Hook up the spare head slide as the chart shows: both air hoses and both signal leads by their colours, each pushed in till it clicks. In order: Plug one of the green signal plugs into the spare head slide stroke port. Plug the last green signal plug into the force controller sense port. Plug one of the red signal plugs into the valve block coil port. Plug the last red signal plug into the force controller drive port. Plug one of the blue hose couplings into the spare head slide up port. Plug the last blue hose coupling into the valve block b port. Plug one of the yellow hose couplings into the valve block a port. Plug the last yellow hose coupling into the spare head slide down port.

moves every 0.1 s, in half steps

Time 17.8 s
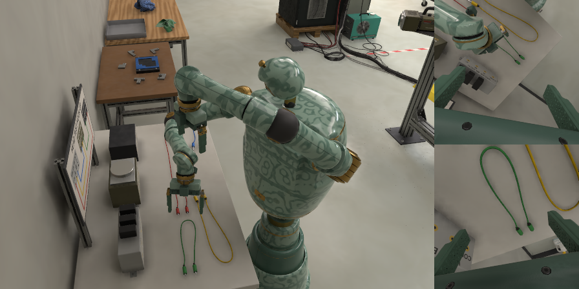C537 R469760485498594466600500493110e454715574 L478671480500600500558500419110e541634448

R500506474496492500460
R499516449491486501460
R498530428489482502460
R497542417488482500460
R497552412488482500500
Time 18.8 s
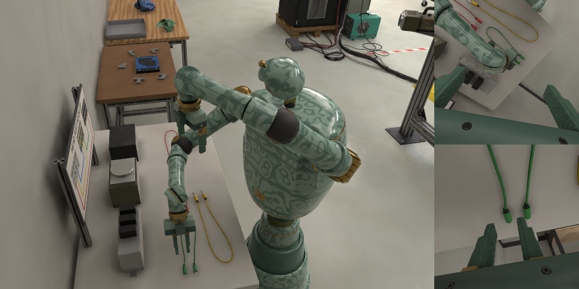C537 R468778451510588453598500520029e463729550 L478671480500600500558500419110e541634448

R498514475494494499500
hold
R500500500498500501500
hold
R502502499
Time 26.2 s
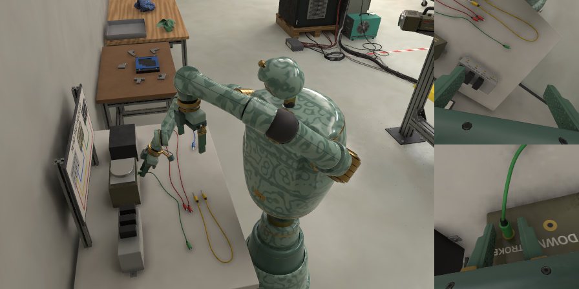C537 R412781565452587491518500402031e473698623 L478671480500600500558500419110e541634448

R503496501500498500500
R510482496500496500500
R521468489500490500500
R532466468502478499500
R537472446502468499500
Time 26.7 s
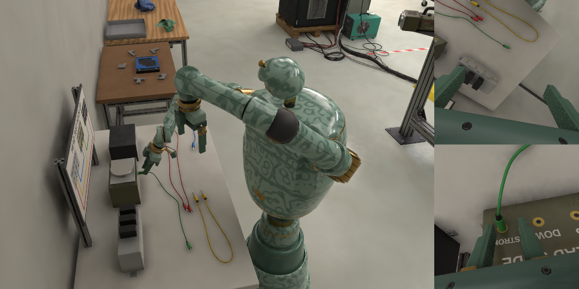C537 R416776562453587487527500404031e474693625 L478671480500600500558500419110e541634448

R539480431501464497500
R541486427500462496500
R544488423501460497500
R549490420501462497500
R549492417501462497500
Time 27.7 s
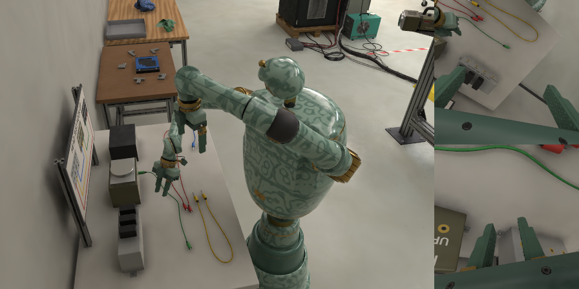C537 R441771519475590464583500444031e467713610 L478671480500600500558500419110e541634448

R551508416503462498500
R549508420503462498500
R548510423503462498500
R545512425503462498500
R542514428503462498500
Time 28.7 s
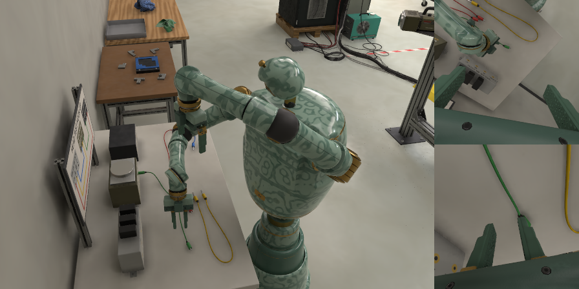C537 R464779481505593464599500513031e461729573 L478671480500600500558500419110e541634448

R528518459504464500500
R523516465503468501500
R515510479501480502500
hold
hold
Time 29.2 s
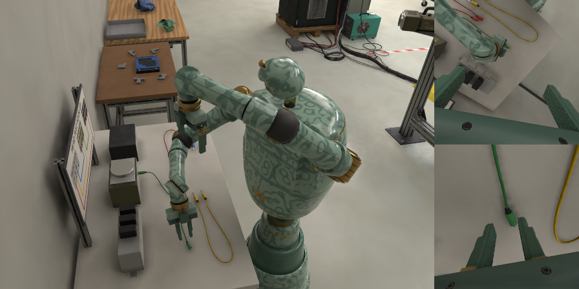C537 R469782473512594468594500535031e462731563 L478671480500600500558500419110e541634448

R499500503500500500500
R500500500
hold
hold
hold
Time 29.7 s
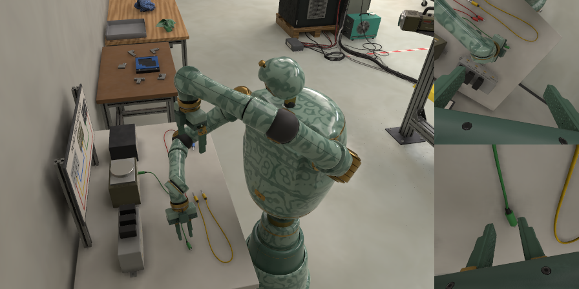C537 R469782473512594468594500535031e462731563 L478671480500600500558500419110e541634448

R507508493500494500500
R513518487500488500500
R517524485500486500500
R512524490498488501500
R508526495
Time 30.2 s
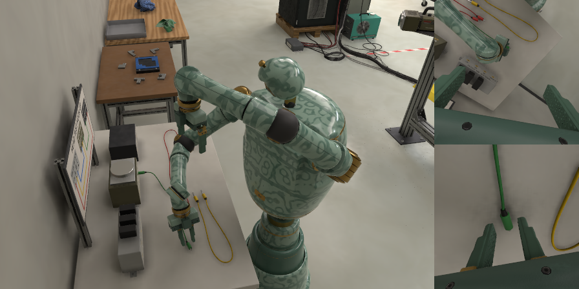C537 R472787470515594469590500544031e464733560 L478671480500600500558500419110e541634448

R503526498500498500500
R502518499
hold
R501500502
R501500502500500500468
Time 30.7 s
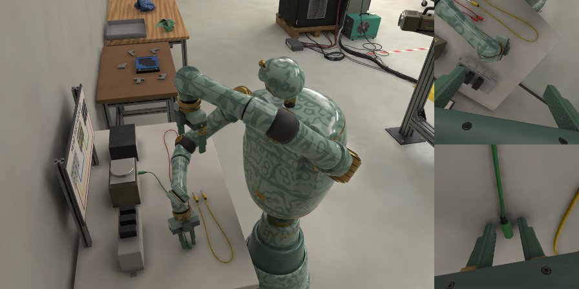C537 R472791470515594469589500545029e465734560 L478671480500600500558500419110e541634448

hold
hold
R500498500
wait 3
R495488515500506500500
R490476532498512501500
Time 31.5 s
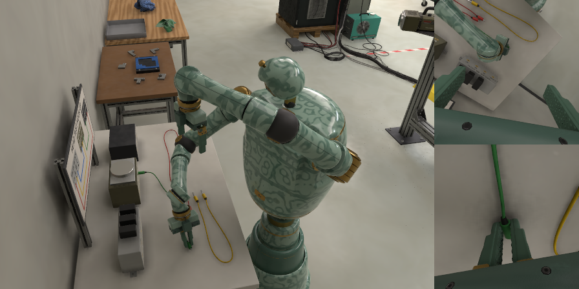C537 R471790471515594469590500543012e465734561 L478671480500600500558501419110e541634448

R482474558498522501500
R476478579500530500500
R470482592500534500500
R469484597500536500500
R470484599500536500500
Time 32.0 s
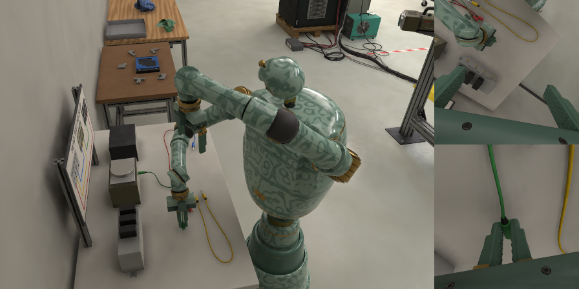C537 R465784492505594465598501517012e463729584 L478671480500600501558501419110e541634448

R470484599500536500500
R467486598500536500500
R467488598500536500500
R467490598500536500500
R467492598500536500500
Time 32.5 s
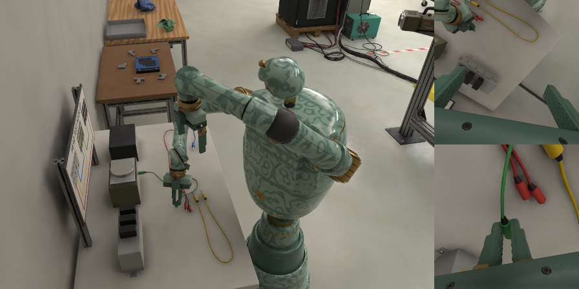C537 R456781518493594465599501483012e467716609 L478671480500600501558501419110e541634448

R466492597498536501500
R465492598498538501500
R465492598500538500500
R465492598501536502500
R463494599501536502500
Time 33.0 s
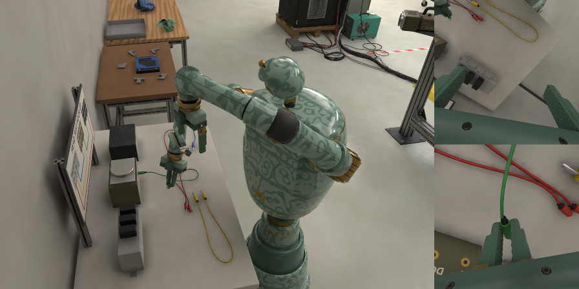C537 R447779545481593469587501451012e474695624 L478671480500600500558501419110e541634448

R462496597500536500500
R462496597500536500500
R460496598500536500500
R459498597500538500500
R458500595500538500500
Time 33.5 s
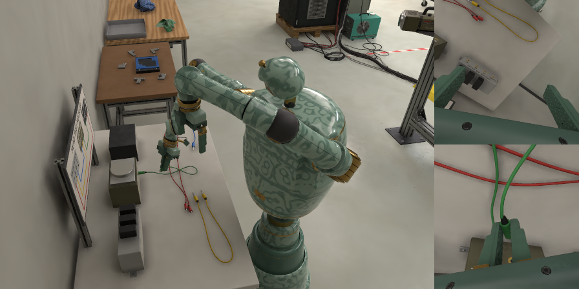C537 R436779571472593477565501424012e479677629 L478671480500600500558501419110e541634448

R455500594501536502500
R454500595501536502500
R452502594500536500500
R452504589499534498500
R453504579500532500500
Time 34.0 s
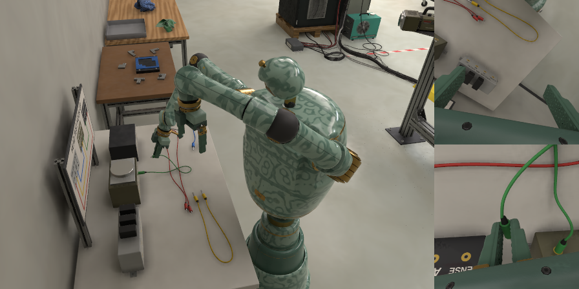C537 R423780596467594487537500407012e480672629 L478671480500600500558501419110e541634448

R457504567500528500500
R465504553502522499500
R475502539502516499500
R486502523500508500500
R495500508
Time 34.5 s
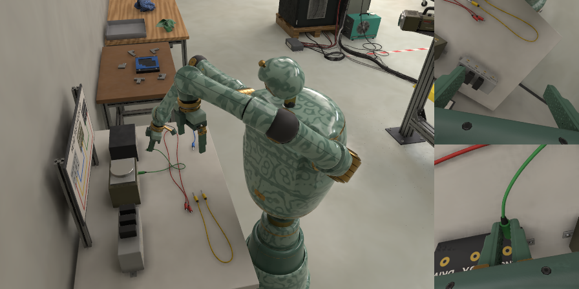C537 R415781609466594493519500402012e479675629 L478671480500600500558500419110e541634448

hold
hold
hold
hold
R473500505
R449502509
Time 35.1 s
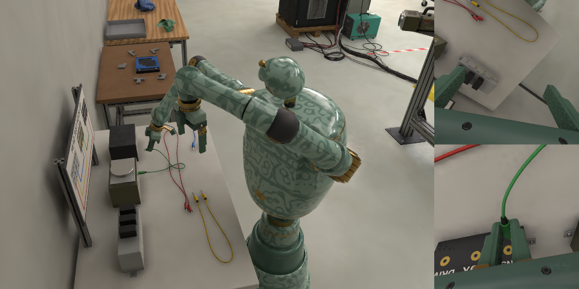C537 R413781609466594493520500402012e479676629 L478671480500600500558501419110e541634448

R457502506499500498500
R475500502
R482496497
R483498496
R478498495
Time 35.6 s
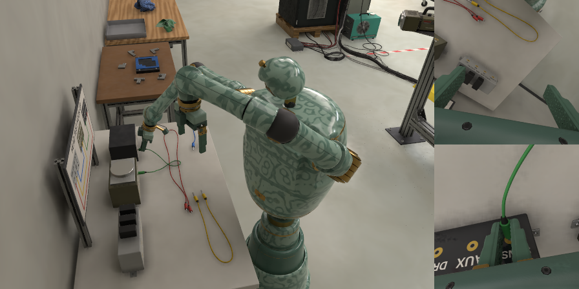C537 R405782609467594493520500402012e477683628 L478671480500600500558501419110e541634448

R473498495
R476500496
hold
R496500500
R504500502
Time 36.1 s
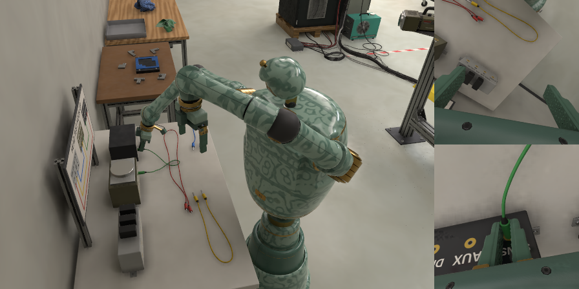C537 R403781609468594493520500402012e476685627 L478671480500600500558501419110e541634448

R506500501
hold
hold
R504500500500500500520
hold
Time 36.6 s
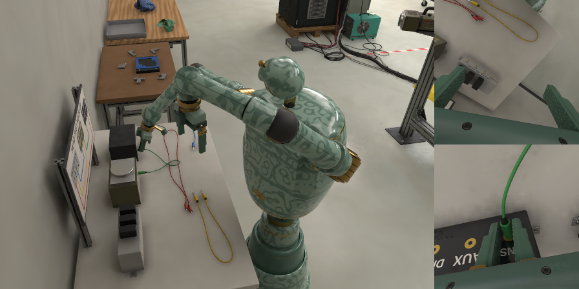C537 R404782609466594493520500402031e477684628 L478671480500600500558500419110e541634448

hold
hold
R502496499
R512478497500496500500
R526462488500490500500
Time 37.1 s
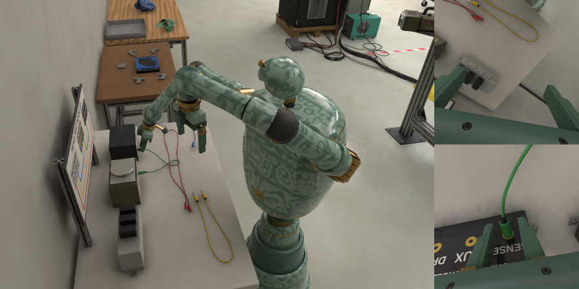C537 R406779609466594492521500402032e477681628 L478671480500600500558500419110e541634448

R539458468499478503500
R547462447498466504491
R551468435498462504500
R554474428498460504500
R557480422498460504500
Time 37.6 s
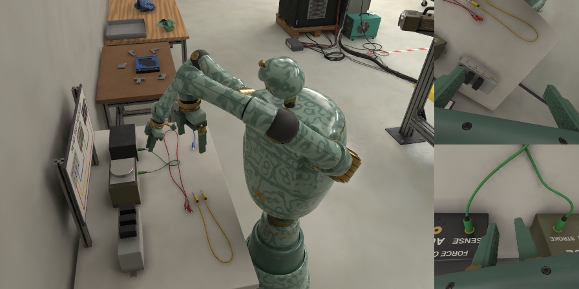C537 R419770593467592481551500414023e481668629 L478671480500600500558500419110e541634448

R558484416498460504500e513488506
R561490412497462502500e508498505
R561494410497462502500
R561498410497460502500
R560502408495460503500
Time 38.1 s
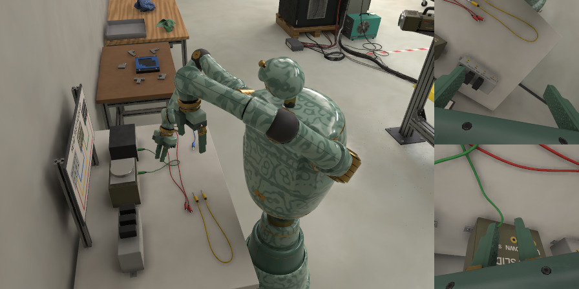C537 R434768570473591468578500437023e482667629 L478671480500600500558500419110e541634448

R562508407494460501500
R561512410496462500500
R561516412496462500500
R558520412496462500500
R556524413496460500500
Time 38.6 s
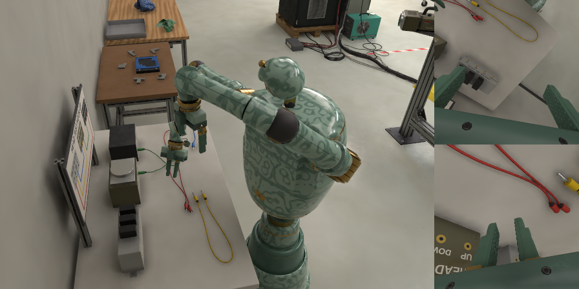C537 R450772546486589456595500469023e477681628 L478671480500600500558500419110e541634448

R555526418496460500500
R552528425494464501500
R547530432494466501500
R539528445496470500500
R528524459497474499500
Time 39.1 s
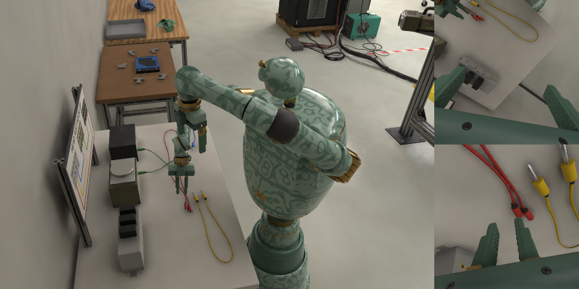C537 R462779528500587450600500500023e473702622 L478671480500600500558500419110e541634448

R516514476
R507504493500496500500
hold
R501500502
R501502497500498500500
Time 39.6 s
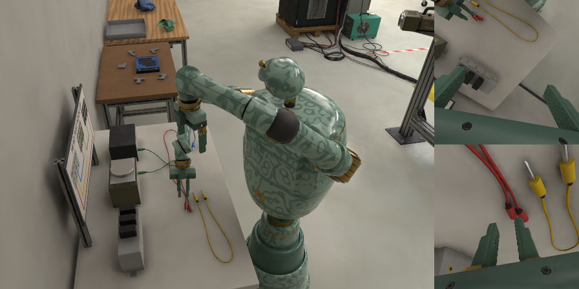C537 R463781526502587450600500504023e473706620 L478671480500600500558500419110e541634448

R504512491500492500500
R508522483500488500500
R507526481500486500500e492526479
R507528484500488500500
R504528491
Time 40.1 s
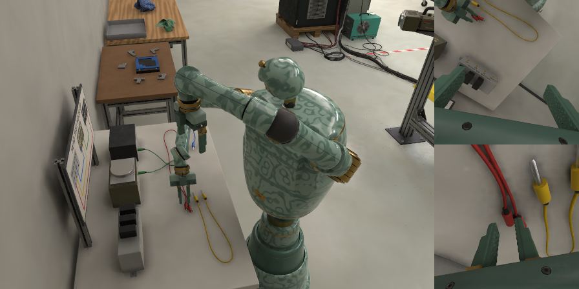C537 R465787522508586450599500515023e471712617 L478671480500600500558500419110e541634448

R503528498500498500500
R501518502
hold
R500504500
hold
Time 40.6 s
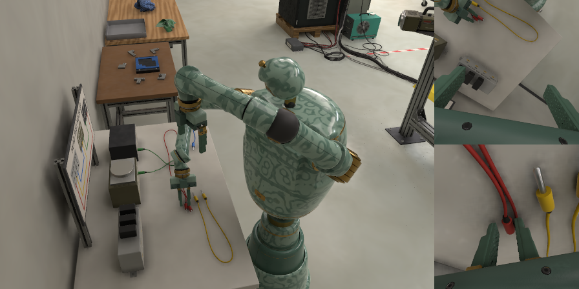C537 R465790522508586450599500515023e472714616 L478671480500600500558500419110e541634448

R500504500503500501477
hold
R500504500500500500500
hold
hold
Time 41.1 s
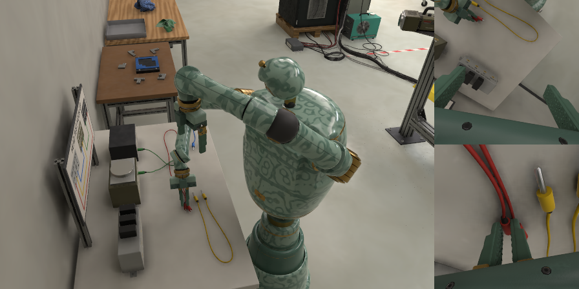C537 R465790522508586450599499515012e472714616 L478671480500600500558500419110e541634448

hold
R498490489501508502500
R496478479501518502500
R494472464500528500500
R493476455500534500500
